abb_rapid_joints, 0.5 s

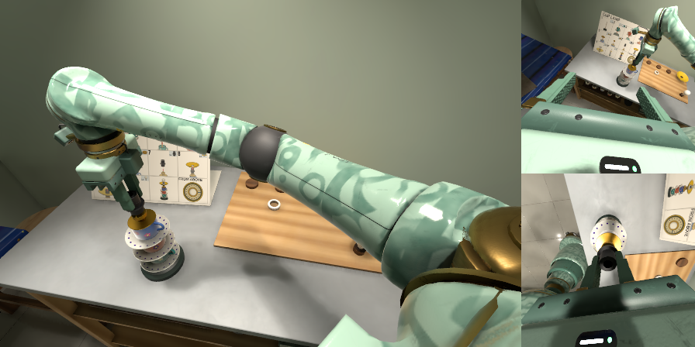R joints 84 8 -61 68 122 -141 -122, 560 -57 251, 0 1 -100, 75 -66 -1, 27. L joints 20 80 33 139 -104 85 -5, 385 279 469, 70 -48 -53, -56 -83 1, 110. Torso joints 331. Base. Head -39 40. Camera 134 -53 597, 59 -48 -64, -63 -78 0
T_ROB_R: MoveAbsJ [84.3,8.2,-61.0,68.1,121.7,-140.5,-121.7], vmax, fine, tool0;
T_ROB_R: g_MoveTo 26.9;
T_ROB_L: MoveAbsJ [20.0,79.8,32.5,138.9,-104.3,85.1,-4.8], vmax, fine, tool0;
T_ROB_L: g_MoveTo 110.0;
Set_torso [330.9];
Set_base [0.0,0.0,0.0];
Set_head [-39.0,40.0];

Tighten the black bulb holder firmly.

T_ROB_R: MoveAbsJ [88.1,10.0,-68.2,68.1,122.4,-132.2,-91.0], vmax, fine, tool0;
T_ROB_R: g_MoveTo 0.0;
T_ROB_L: MoveAbsJ [20.0,80.0,32.3,138.8,-104.2,84.8,-4.7], vmax, fine, tool0;
Set_base [0.1,0.0,0.0];
